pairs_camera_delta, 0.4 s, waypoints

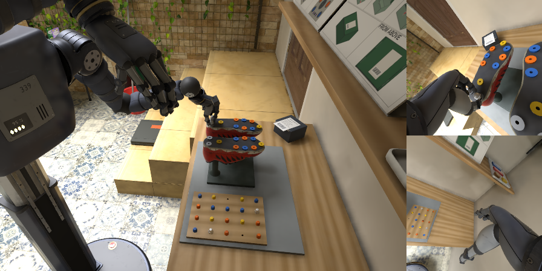R -106 -72 469, 0 79 61, 89 28 -35, 96, tips 15 -12 123, 21 106 124, 4 106 125, -13 107 122, -28 104 102. L 35 -63 1101, 1 79 61, -65 47 -60, 10, tips 15 -29 124, 15 -65 126, 6 -43 74, -10 -40 66, -21 -39 60. Base. Camera 843, 0 -79 -61

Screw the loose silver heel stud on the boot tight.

R: position x=+0 y=+1 z=+1 | L: position x=+0 y=+1 z=-1 rotation rx=-0.1 ry=-15.5 rz=-11.1 grip=-10 thumb thumb_x=+1 thumb_y=-3 thumb_z=+0 index index_x=+1 index_y=+7 index_z=-1 middle middle_x=+0 middle_y=+0 middle_z=+0 ring ring_x=+0 ring_y=+0 ring_z=-1 little little_x=+0 little_y=+0 little_z=+0 | base forward=+0 left=+0 turn_left=+0.0
